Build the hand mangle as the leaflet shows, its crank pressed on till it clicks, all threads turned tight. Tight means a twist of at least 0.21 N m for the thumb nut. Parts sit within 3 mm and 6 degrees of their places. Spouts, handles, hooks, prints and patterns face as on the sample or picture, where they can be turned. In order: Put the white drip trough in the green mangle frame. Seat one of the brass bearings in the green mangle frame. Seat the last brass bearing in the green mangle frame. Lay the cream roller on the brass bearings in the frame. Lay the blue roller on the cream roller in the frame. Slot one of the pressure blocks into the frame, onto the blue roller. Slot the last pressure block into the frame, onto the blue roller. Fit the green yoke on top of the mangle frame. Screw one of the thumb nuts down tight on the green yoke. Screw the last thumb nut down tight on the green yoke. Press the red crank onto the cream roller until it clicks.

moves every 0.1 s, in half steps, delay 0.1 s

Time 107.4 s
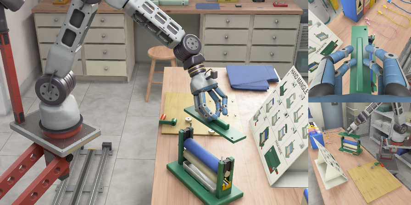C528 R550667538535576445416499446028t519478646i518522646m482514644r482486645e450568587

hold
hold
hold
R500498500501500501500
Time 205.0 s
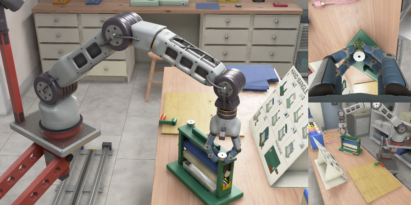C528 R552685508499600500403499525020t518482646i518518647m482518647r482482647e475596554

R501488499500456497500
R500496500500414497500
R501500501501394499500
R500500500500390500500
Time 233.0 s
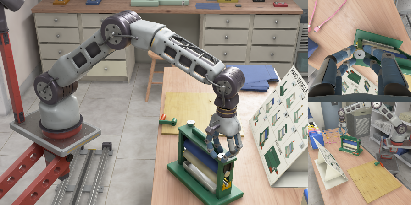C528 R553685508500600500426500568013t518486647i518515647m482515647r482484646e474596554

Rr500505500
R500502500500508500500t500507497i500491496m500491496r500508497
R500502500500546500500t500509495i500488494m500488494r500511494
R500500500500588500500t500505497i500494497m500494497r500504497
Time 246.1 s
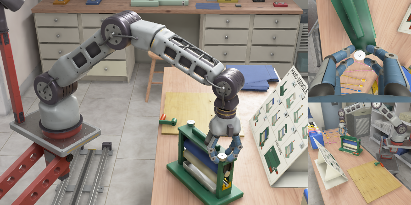C528 R553686508501600500598500519022t519482647i518521647m482518647r482479647e474596554

hold
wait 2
R500502500
hold
hold
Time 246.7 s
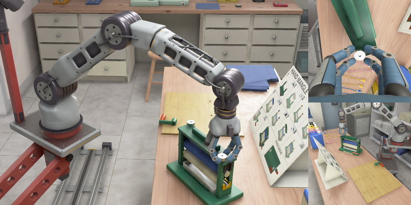C528 R553686508501600500598500519020t519482647i518518647m482518647r482482647e474596554

hold
R500486500t500497500i500502500m500502500r500498500
R500470506t500494500i500506500m500506500r500494500
R493452525500502500500t500493500i500507500m500506500r500494500
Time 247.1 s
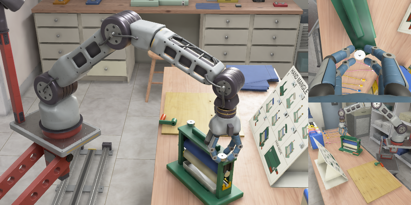C528 R553683508501600500598500519024t519479647i518520647m482520647r482480647e473595555

R487444550500504500500m500505500r500495500
R479454577501506501500
R475472597501506501500
R474486604501506501500
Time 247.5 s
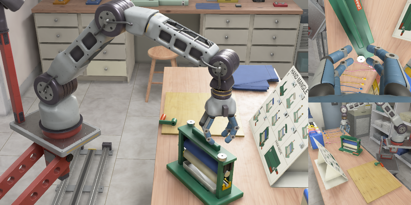C528 R549673524500600500599500515034t519475647i518525647m482525647r482475647e467584564

R472494605503508500500
R472500605503510500500
R474500607501508501500
R474500607501508501500
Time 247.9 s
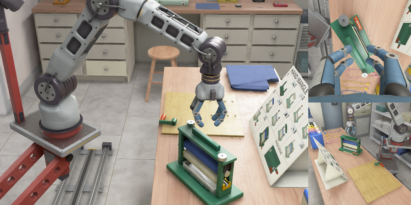C528 R543673547500600501600500509034t519475647i518525647m482525647r482475647e460576576

R472500605503510500500
R472500605503510500500
R472502605501508501500
R472502605501508501500
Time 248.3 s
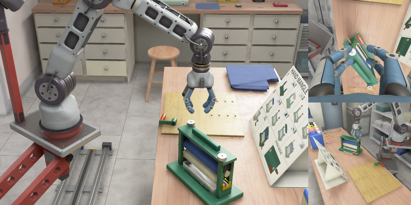C528 R538673570500600502600500502035t519475647i518525647m482525647r482475647e453570586

R474502604503510500500
R472500605503510500500
R474500607503510500500
R474502607503510500500
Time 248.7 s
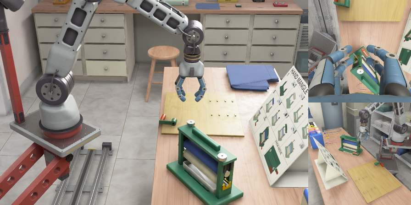C528 R532673597500600503600500493035t519475647i518525647m482525647r482475647e448567595

R474502604503510500500
R474508604503510500500
R475516602503510500500
R474536595503508500500
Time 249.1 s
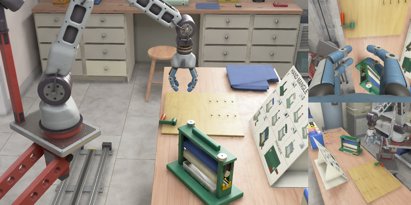C528 R526676619501600504599500486035t519475647i518525647m482525647r482475647e444566602

R477556587503508500500
R482576572503508500500
R487588556503508500500
R490598539503508500500
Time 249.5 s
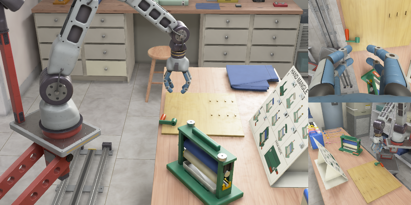C528 R523690633501600505598500481035t519475647i518525647m482525647r482475647e450569609

R493604528503508500500
R497602517503506500500
R498592510500506500500
R498566504500504500500
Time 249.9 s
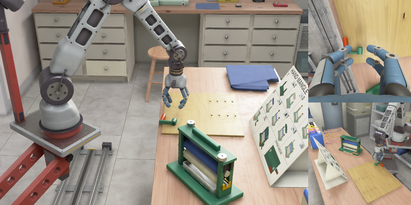C528 R522714638501600506597501475035t519475647i518525647m482525647r482475647e463577615

R499542501501502499500
R499520499
hold
hold
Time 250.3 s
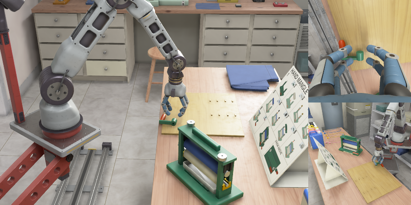C528 R522718638501600507597500475035t519475647i518525647m482525647r482475647e466580616

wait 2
R500512500499502499500
R500524500497502494500
R501536501
R501540501
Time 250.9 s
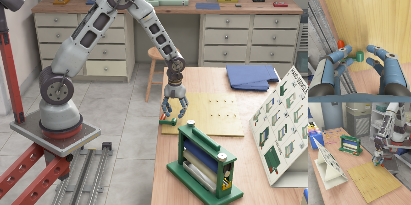C528 R522722638504600505596498474035t519475647i518525647m482525647r482475647e468582617

R501536501
R499522501
R499510501
R500504500
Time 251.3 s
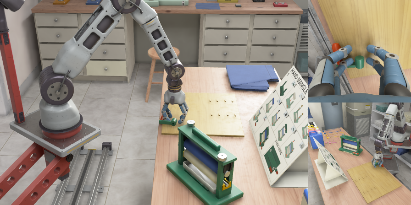C528 R522728638504600505596498474035t519475647i518525647m482525647r482475647e471585619

hold
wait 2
Rt500500499m500489500r500511500
Rm500481494r500519494
Rm500481494r500519494
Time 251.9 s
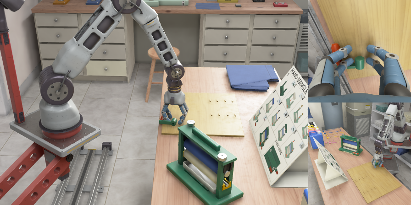C528 R522728638504600505596498474034t519475647i518525647m482520647r482479647e471585619

Rm500482493r500518493
Rm500482493r500518493
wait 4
R500488500
R500474500500498497500
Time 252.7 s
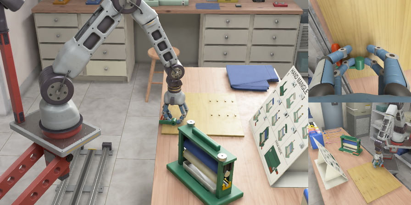C528 R522727638504600505596498474034t519475646i518525647m482518646r482482646e471584618

R504466499499488487500
R509464497499478479500
R513466493498474474500
R516470488497474473500
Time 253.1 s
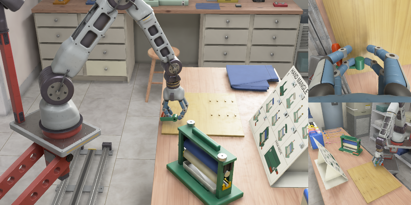C528 R523721637514599506598487484035t519475646i518525647m482518646r482482646e464579617

R517474486498474474500
R520476484498474474500
R522480482498474474500
R522484480498472474500
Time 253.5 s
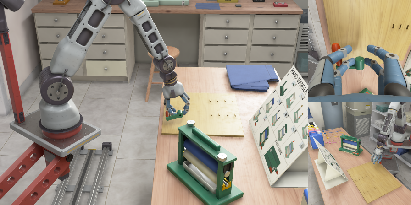C528 R529714634534593509593465507035t519475646i518525647m482517646r482482646e460575613

R521486478500472473500
R519488477500474473500
R518490472499474476500
R517492471499472476500
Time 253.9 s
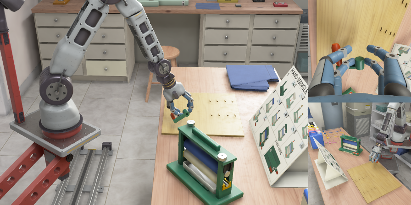C528 R533712630548586516583450523035t519475646i518525647m482517646r482482646e459574609

R514494468501472475500
R508496465502474473500
R503498459505474473500
R496500455507474475500
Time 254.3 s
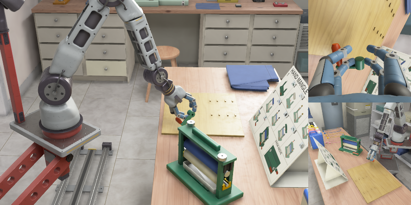C528 R535710622560574530563433539035t519475646i518525647m482517646r482482646e463575600

R489502447509476475500
R479504440514478474500
R470506432518482472500
R462506426522486474500
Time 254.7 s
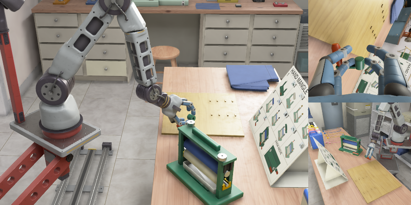C528 R532710611567560544544421542035t519475646i518525647m482517646r482482646e470581584

R457508425523492475500
R452510425528496477500
R452512428528502477500
R454512428528506477500
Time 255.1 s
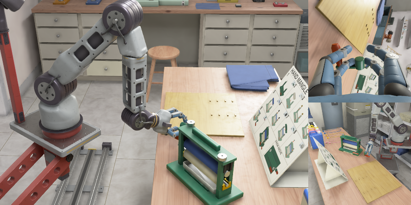C528 R521712593575534557524406525035t519475646i518525647m482517646r482482646e475595557

R460512434528508477500
R465514439528508477500
R477516458520504481500
R488516476513502488500
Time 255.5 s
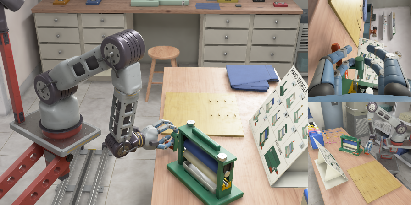C528 R514714581581513557510401507035t519475646i518525647m482517646r482482646e474614534

R496510490506500495500
hold
hold
hold
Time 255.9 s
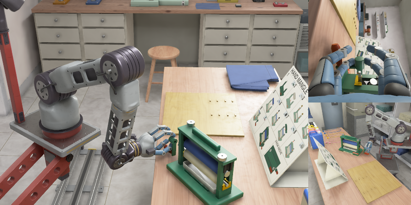C528 R513715579582507557506400504035t519475646i518525647m482517646r482482646e474617532

hold
R509502492501502499500
R515502484503502497500
R515502481
R512500481501500499500
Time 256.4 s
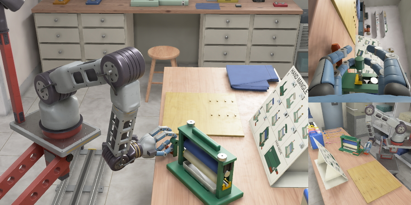C528 R515715576582505557505400502035t519475646i518525647m482517646r482482646e474618531

R512500483
R509500486
R506500492
hold
